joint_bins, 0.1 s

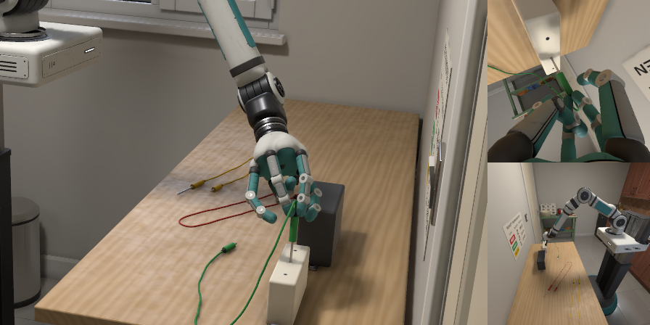R joints 10 54 94 -102 39 140, 713 -272 168, 41 -70 -59, 31 -51 81, 20, tips 0 29 100, 33 -11 146, 9 9 149, -8 9 148, -33 -11 146. Torso joints 857. Camera 904 -1525 658, -21 93 -31, 97 24 6

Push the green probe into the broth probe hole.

128 128 128 128 128 128 7 128 128 128 128 128 128 128 128 128 128 128 128 128 128 128 128
